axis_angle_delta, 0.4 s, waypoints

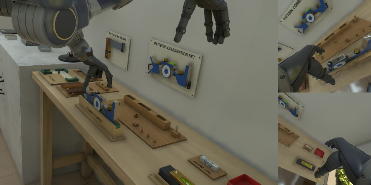R 411 -320 442, 0 0 -100, 100 0 0, 96, tips 15 -12 123, 21 106 124, 4 106 125, -13 107 122, -28 104 102. L 413 179 138, 0 0 -100, -100 0 0, 96, tips 16 12 123, 23 -105 125, 6 -105 126, -10 -41 66, -21 -39 60. Base. Camera -96 -798 534, 56 75 -34, 82 -56 12

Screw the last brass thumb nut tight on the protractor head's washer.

right position: 0.0 0.0 0.0; rotation: 1.00 -0.02 0.04 0.1
left position: 1.0 -0.4 1.1; rotation: -0.02 0.02 1.00 3.9; gripper: 7.5; thumb: -0.2 -1.5 0.1; index: 0.0 1.6 0.1; middle: 0.0 1.2 0.0; ring: 0.0 0.0 0.0; little: 0.0 0.0 0.0
base: 0.0 0.0 0.0
